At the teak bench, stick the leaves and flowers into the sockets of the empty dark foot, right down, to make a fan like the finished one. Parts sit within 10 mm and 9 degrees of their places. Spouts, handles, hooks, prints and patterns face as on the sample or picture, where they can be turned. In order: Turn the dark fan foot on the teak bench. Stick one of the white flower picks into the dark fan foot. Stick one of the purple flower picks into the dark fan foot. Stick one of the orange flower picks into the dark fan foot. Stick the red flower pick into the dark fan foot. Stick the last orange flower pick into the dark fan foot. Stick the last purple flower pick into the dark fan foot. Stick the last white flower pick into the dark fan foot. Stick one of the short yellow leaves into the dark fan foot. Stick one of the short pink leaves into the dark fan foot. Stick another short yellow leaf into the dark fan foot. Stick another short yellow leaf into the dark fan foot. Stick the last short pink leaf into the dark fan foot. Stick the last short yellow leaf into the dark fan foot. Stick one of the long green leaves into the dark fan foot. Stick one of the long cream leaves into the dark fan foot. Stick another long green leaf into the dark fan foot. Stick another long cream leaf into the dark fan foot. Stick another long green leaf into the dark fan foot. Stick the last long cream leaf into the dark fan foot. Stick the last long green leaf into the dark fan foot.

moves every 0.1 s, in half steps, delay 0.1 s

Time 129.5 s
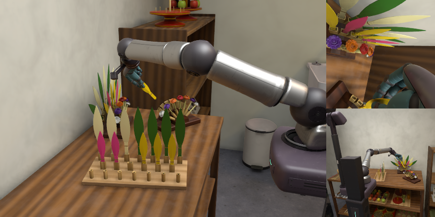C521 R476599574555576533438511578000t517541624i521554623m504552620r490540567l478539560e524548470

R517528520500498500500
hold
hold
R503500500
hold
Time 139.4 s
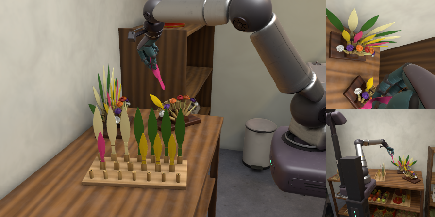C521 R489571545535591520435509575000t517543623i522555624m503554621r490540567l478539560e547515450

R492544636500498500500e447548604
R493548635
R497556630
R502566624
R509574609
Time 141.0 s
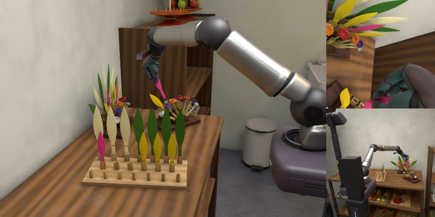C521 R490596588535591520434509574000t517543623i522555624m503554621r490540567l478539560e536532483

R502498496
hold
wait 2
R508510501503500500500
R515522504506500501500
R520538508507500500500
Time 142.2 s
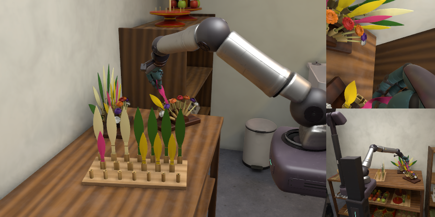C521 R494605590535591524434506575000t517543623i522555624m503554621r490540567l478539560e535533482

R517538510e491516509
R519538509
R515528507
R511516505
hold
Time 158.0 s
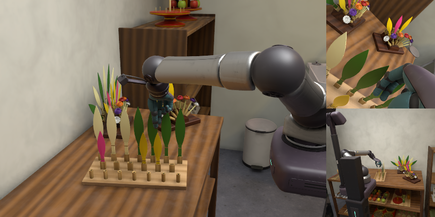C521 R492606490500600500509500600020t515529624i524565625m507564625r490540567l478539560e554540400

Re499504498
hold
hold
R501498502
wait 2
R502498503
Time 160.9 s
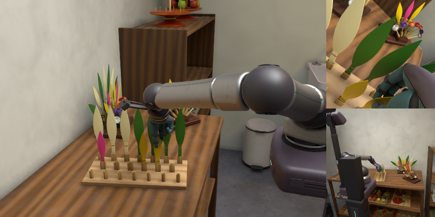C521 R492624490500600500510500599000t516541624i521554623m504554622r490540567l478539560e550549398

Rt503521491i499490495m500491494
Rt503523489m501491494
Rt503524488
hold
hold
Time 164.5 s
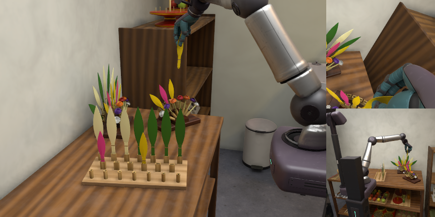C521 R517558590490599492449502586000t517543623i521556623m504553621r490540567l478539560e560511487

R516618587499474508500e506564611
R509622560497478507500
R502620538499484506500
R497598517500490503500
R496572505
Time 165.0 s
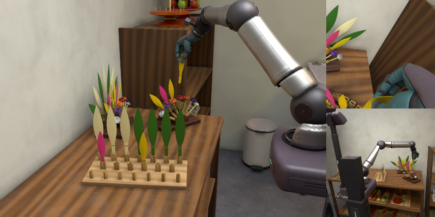C521 R520581607487598488434501575000t517543623i521556623m504553621r490540567l478539560e561523508

R499540498
hold
R500504497
hold
hold
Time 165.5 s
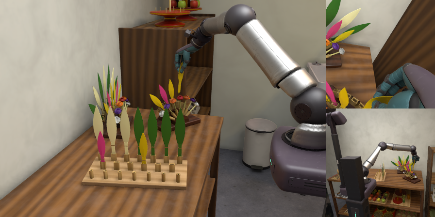C521 R519591608487598488432500574000t517543623i521556623m504553621r490540567l478539560e560526510

hold
hold
R501498494
R501498492
hold
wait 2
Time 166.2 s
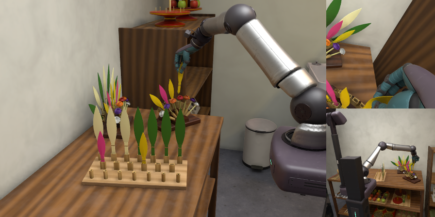C521 R519591608487598488432500574000t517543623i521556623m504553621r490540567l478539560e560525510

hold
R502510496502496503500
R502524496503492505500
R501540494503490505500
R498548494
R497548492
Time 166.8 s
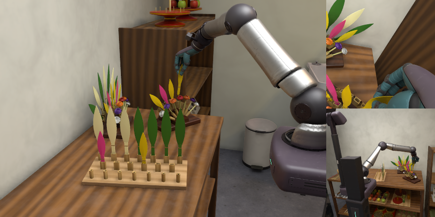C521 R519594607485598489430498572000t517543623i521556623m504553621r490540567l478539560e561525510

R498542494e489514505
R498540494
R497540495
R495540493
R495542493
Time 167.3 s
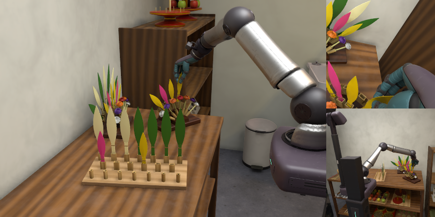C521 R518603607485598489429497570000t517543623i521556623m504553621r490540567l478539560e559528512

R497532495
R499520496
hold
hold
hold
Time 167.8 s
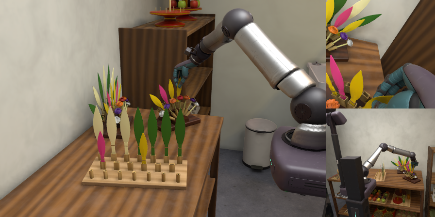C521 R518608606485598489429497571000t517543623i521556623m504553621r490540567l478539560e559529513

R502498499t499503499i500491496m500495498
R503490498t500501500i500497499m500498500
R503470498t500500499i500502500m500501500
R503448493t500499499i499504501m500504500
R491422477500504500500t500497499i499506500m500506500
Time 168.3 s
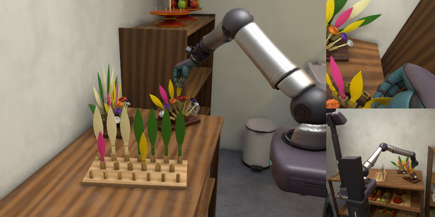C521 R518606606485598488429498570000t517540623i521557623m504554621r490540567l478539560e559529512

R477408455500508500500t499490500i501508501m501509502
R458410427500512497500t498491501i503504501m501507503e479446412
R444420407502518496500t498493501m502504503e472446392
R432436391501522494500t499497501i502500501m501502502e468452380
R427448385501526494500i501501501e469460374
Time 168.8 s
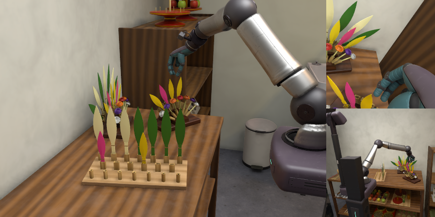C521 R509588592486599490436498577019t515530624i523564625m506564624r490540567l478539560e556517494

R425458381501526494500e469470374
R422464381501526494500e468482376
R422470381503526493500e466496377
R422474381503526493500e463508379
R421478379501528494500
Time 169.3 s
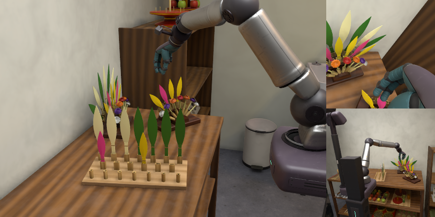C521 R495581570488599494450500587020t515529624i524565625m506564625r490540567l478539560e551513473

R420482378501528494500
R420486378501528494500
R421492379501526494500
R420496381501526494500e459560404
R420500381501526494500
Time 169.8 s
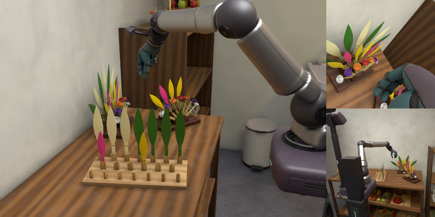C521 R478579545491600497468500595020t515529624i524565625m506564625r490540567l478539560e543519450

R420504381501528494500
R421508379501528494500
R422514381501528494500
R423522383500526493500
R424534387500526493500e460578475
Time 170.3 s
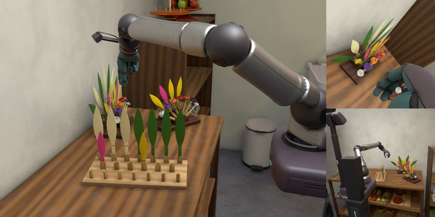C521 R461580520495600499487500599020t515529624i524565625m506564625r490540567l478539560e536532434

R426548390501526494500
R433568400501526494500
R442586411501524494500
R458600434499518496500
R471604457499512498500
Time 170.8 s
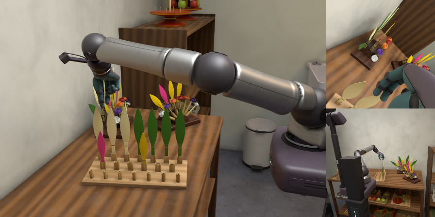C521 R446593499499600501505499600020t515529624i524565625m506564625r490540567l478539560e528548430

R485588476
R495566489500504500500
R500538497
hold
hold
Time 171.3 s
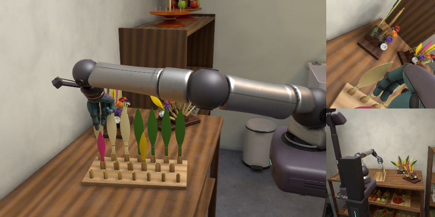C521 R443608494500600501510499600020t515529624i524565625m506564625r490540567l478539560e525558430

hold
R503498500
hold
hold
hold
R505498504
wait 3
R501520502498500501500
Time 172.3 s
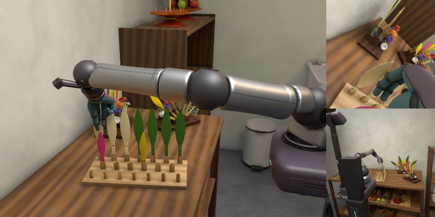C521 R443608494500600501510499600020t515529624i524565625m506564625r490540567l478539560e525558429

R501542502e495526496
R503566500e494538492
R503574500
R504564502
R504550502
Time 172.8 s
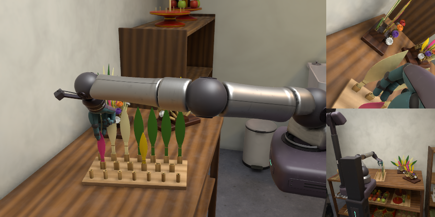C521 R443619494500600500510500600020t515529624i524565625m506564625r490540567l478539560e524562428

R504530502
hold
hold
hold
hold
Rt501513499i498493499m498491497
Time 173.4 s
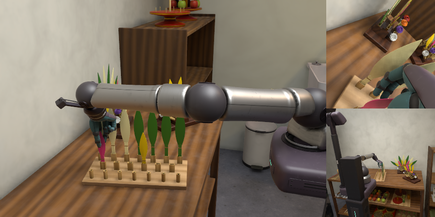C521 R443624494500600500510500600020t515529624i524565625m506564625r490540567l478539560e524565428

Ri498491498
Rt502514498i498491498m499491497
Rt501508498i499491497m500492497
Rt501510497i499491496m501492496
Rt502515494i499490495m501491495
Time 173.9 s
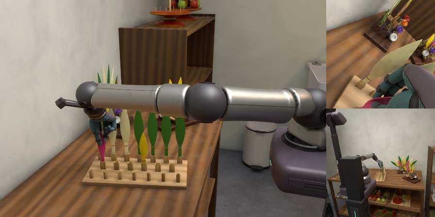C521 R443624494500600500510500600000t516541624i521555623m504554622r490540567l478539560e524565428

Rt502521491i499490495m501491494
Rt502523489
Rt502523488
Rt502524487
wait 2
R501482502
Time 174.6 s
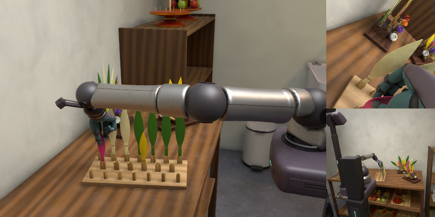C521 R443624494500600500510500600000t517542623i521555623m505554621r490540567l478539560e524565428

R501462502
R502434503
R504410502
R507384503
R511368505e510446517
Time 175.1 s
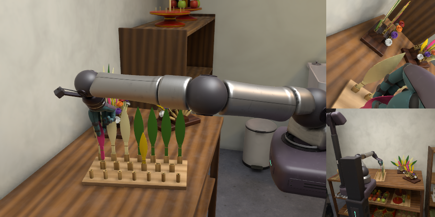C521 R443614495500600500510500600000t517543622i521556623m505554621r490540567l478539560e524561429

R517360510e511444519
R523358515e513442522
R532360521e518438522
R543362529e522436521
R556368536e528436515
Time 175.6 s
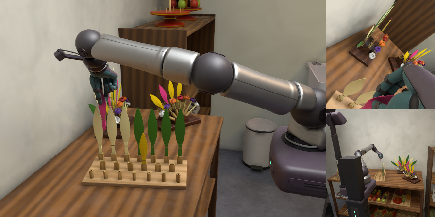C521 R447585497500600500510500600000t517543622i521556623m505554621r490540567l478539560e527549432

R567376543e531436510
R579388549498498501500e537436500
R588398555500496503500
R599412562498492504500
R608424568499488506500
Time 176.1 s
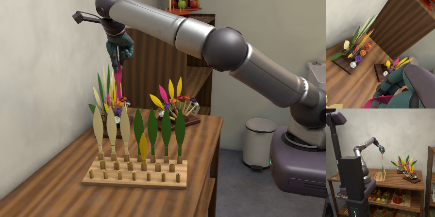C521 R462561506499600500508500600000t517543622i521556623m505554621r490540567l478539560e534535433

R614436571499482508500
R620448574498480511500
R620458579498478514500
R618466586498478514500e582426515
R615476592498476514500e578430530
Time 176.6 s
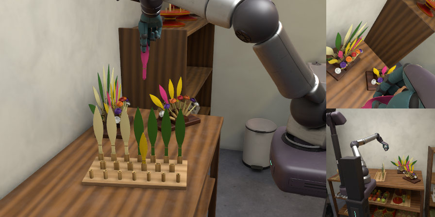C521 R485549521491600497495502600000t517543622i521556623m505554621r490540567l478539560e550518431

R610484599497476512500e575436547
R607494605497476512500e573438564
R602502612498476514500e569444576
R594512615498476514500e560454585
R587520618498476514500e547466594
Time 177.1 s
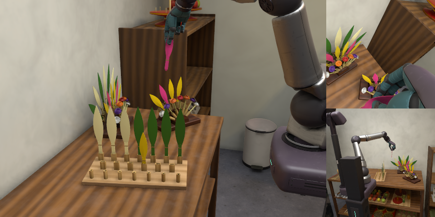C521 R506547542483598492477504597000t517543622i521556623m505554621r490540567l478539560e566504441

R579530621498478514500e528480601
R573536622498478514500e507492606
R567544624498476514500e489506611
R561550626499476516500e477518622
R556556627497476517500e474532632
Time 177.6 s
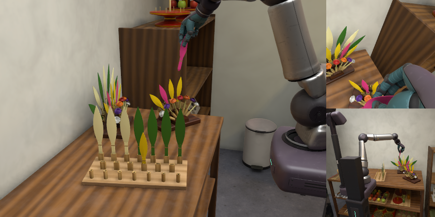C521 R521554567476596486461503592000t517543622i521556623m505554621r490540567l478539560e570500462

R551562626497478517500e475544641
R548564626496478515500e483554648
R548566626498476514500e494566654
R547570624498476514500e508576656
R543574622499476516500e520588655
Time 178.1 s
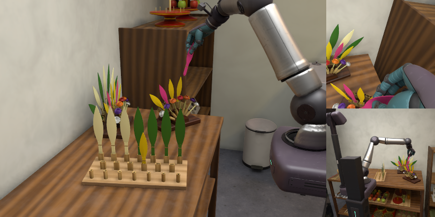C521 R530567593469593479445501584000t517543622i521556623m505554621r490540567l478539560e565510491

R535582615496478515500
R528590605498480514500
R516598584498486511500
R507600561499490508500
R495584531
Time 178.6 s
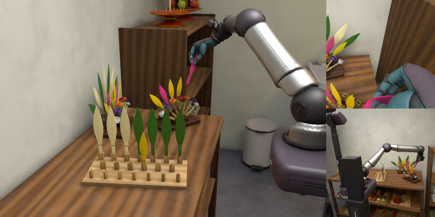C521 R535585615465589472434497575000t517543622i521556623m505554621r490540567l478539560e571529521

R491562511
R492536499501500502500
hold
hold
hold
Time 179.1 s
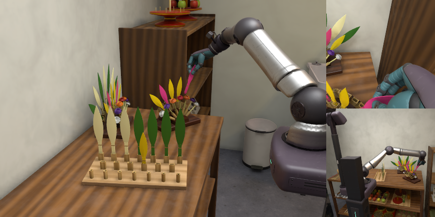C521 R534596618464589471433496574000t517543622i521556623m505554621r490540567l478539560e572537527

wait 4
R501496494
hold
hold
hold
R500498497
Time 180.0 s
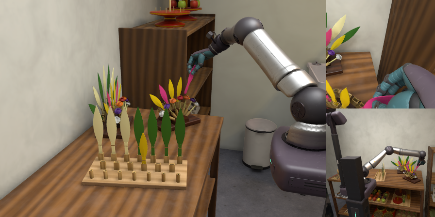C521 R534596617464589472433496574000t517543622i521556623m505554621r490540567l478539560e572537527

hold
R500500497
R499510491504500502500
R495524486506500505500
R488538484e483498490
R484546482505500504500e480504492
R484546484
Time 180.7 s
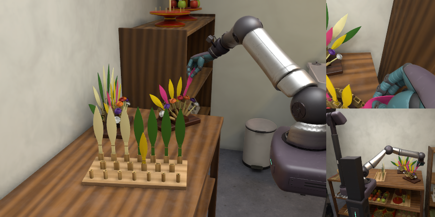C521 R532600616462589474433493574000t517543622i521556623m505554621r490540567l478539560e571536526

R488538487
R486534488
R485536486
R485538486
R486538488
